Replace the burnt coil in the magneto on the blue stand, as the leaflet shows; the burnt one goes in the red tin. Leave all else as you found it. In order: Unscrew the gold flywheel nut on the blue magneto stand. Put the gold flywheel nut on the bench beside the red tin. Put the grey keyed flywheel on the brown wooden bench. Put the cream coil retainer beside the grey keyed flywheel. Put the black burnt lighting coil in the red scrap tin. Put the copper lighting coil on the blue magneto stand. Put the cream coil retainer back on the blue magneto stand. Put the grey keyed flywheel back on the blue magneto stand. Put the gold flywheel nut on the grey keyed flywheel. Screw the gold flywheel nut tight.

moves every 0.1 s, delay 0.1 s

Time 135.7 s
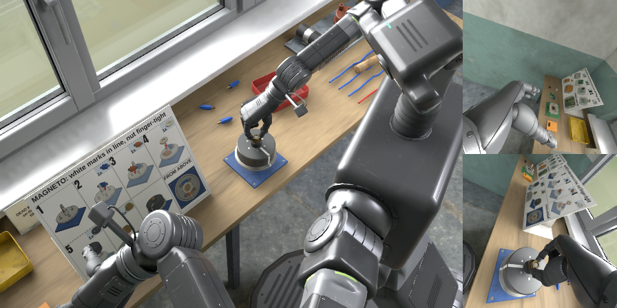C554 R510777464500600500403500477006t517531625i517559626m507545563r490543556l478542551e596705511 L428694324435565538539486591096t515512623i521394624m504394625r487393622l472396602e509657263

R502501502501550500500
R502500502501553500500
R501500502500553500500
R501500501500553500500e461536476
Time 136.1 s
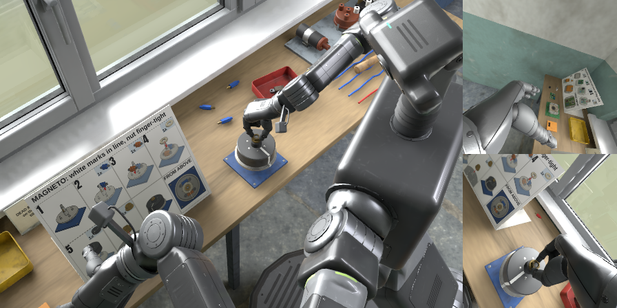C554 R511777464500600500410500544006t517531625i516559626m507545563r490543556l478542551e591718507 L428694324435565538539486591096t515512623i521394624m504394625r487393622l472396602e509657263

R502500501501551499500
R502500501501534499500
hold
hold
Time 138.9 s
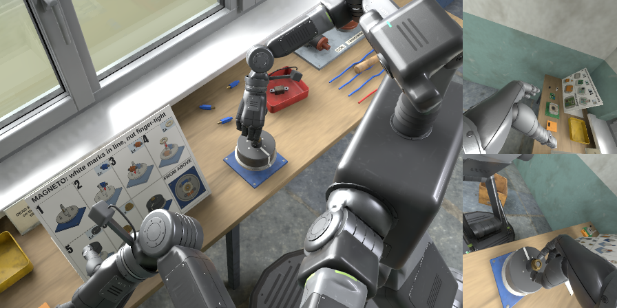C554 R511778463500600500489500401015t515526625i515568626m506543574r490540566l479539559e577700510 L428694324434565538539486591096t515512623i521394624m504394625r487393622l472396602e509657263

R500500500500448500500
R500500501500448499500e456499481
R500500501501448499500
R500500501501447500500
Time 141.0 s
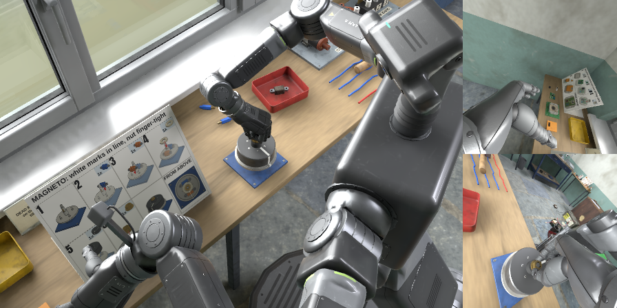C554 R511778463501600500598500480006t514531624i515561625m506544573r490540565l479539559e546699497 L428694324435565538539486591096t515512623i521394624m504394625r487393622l472396602e509657263

R500500501499551501500t503512497i502489497m500500497r500500497l501500498e532503519
R500500501499552501500t503513497i502487497m500500497r500500497l500500498
R500500500500552501500i502486496m500500497l500500498
R501500500500552500500t502514496i502484495m500500497r500501498l500501498e544498518
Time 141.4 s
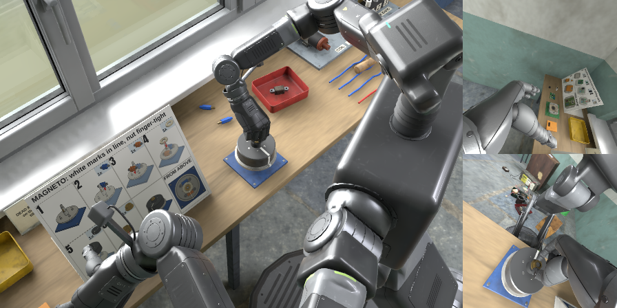C554 R511778463500600500560500420005t515533624i516562626m506544569r490540561l479539556e559701504 L428694324435565538539486591096t515512623i521394624m504394625r487393622l472396602e509657263

R501500501500552501500t502516495m500500497r500501498l501501498
R500500501500552501500t502517494i503484494m500500497r500501498l500501498
R500500501500552501500e540493510
R500500501500545501500m500501497r500501498l500501498
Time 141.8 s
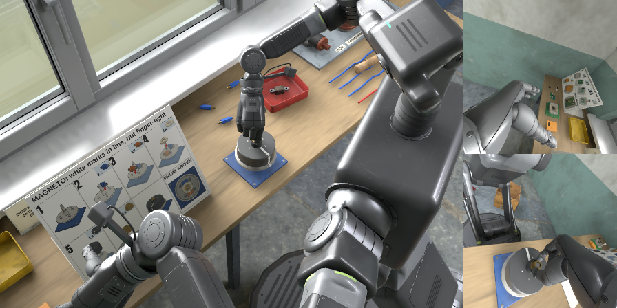C554 R511778463500600500487500401005t515532624i515561626m506544566r490541559l479541553e577700510 L428694324435565538539486591096t515512623i521394624m504394625r487393622l472396602e509657263

R500500501500536501500e519485505
R500501501500533500500
R500501502500530500500r499501499e508486503
R501500501500528500500
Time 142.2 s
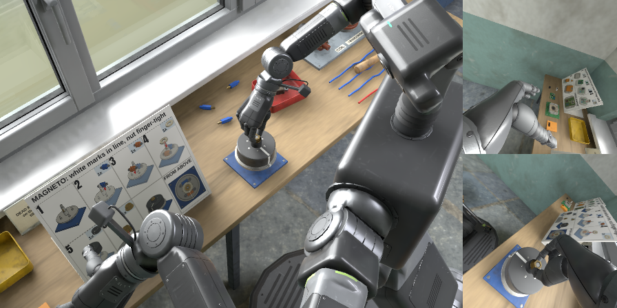C554 R511778463500600500434500425005t515533624i516561626m506545563r490542557l479541551e586695513 L428694324434565538539486591096t515512623i521394624m504394625r487393622l472396602e509657263

R501500501500527500500
R500501501500526500500
R500501501500530500500
R500501501500536500500
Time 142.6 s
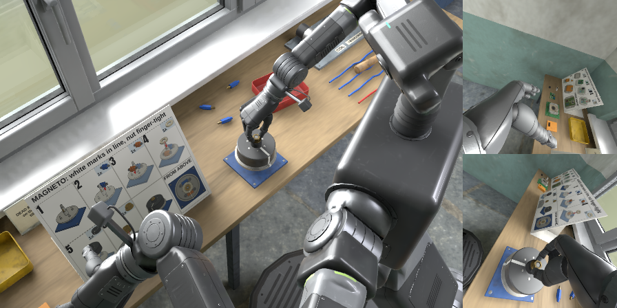C554 R511778463500600500410500456005t514533624i516561626m506545563r490542556l478542551e591696513 L428694324435565538539486591096t515512623i521394624m504394625r487393622l472396602e509657263

R500500501500540500500t504517495r500501499
R500500501501546500500e491529492
R499501501501550500500
R499501501500553500500e467532486
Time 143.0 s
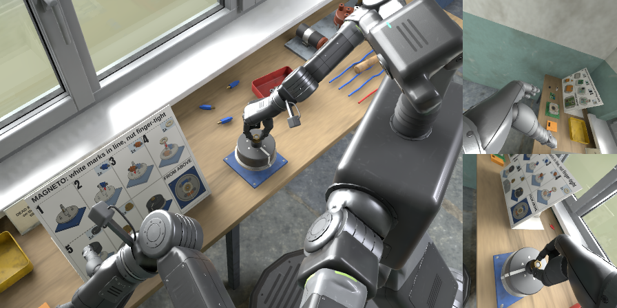C554 R511778463500600500401500511005t515533624i516561626m506545563r490543556l478542551e593707510 L428694324435565538539486591096t515512623i521394624m504394625r487393622l472396602e509657263

R499500501500554499500
R499500501501553499500
R500500501501548499500
R500500501501530499500
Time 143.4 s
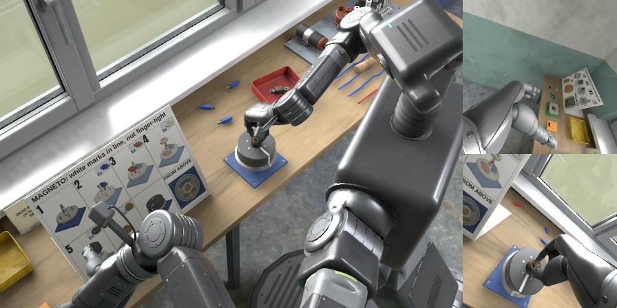C554 R510778463499600500437500578006t515532625i516560625m506545563r490543556l478542551e579721503 L428694324435565538539486591096t515512623i521394624m504394625r487393622l472396602e509657263

hold
hold
hold
Rt503512497i501489497
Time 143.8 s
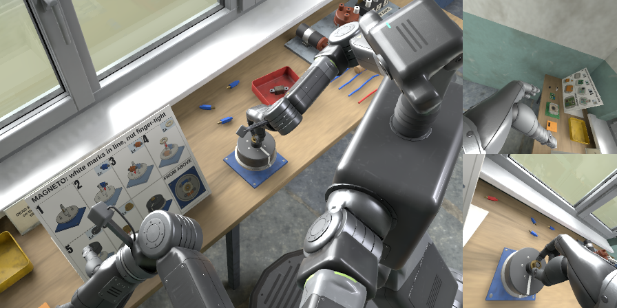C554 R510778463499600501459499591006t515532625i516561625m506545563r490543556l478542551e573727499 L428694324435565538539486591096t515512623i521394624m504394625r487393622l472396602e509657263

R500500501500496500500t500504499i500497499
R500500501500478500500t500499500i500501500e513483513
R500500501499459499500t500499500i500501500
R500500501499449499500t499498500i500502500
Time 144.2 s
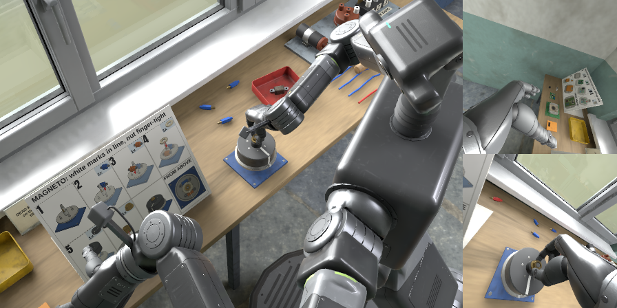C554 R510778463500600501448499585007t515531625i516562626m506545563r490543556l478542551e575724501 L428694324435565538539486591096t515512623i521394624m504394625r487393622l472396602e509657263

R501501501499446500500t499498500i500502500e539465521
R502500501500446501500t499495499i500505499m500500502r500499502l500499502
R501500501499447500500t499496499i500505499m500499505r500498504
R500500500499453500500t499498500m500497506r500497505l500498505
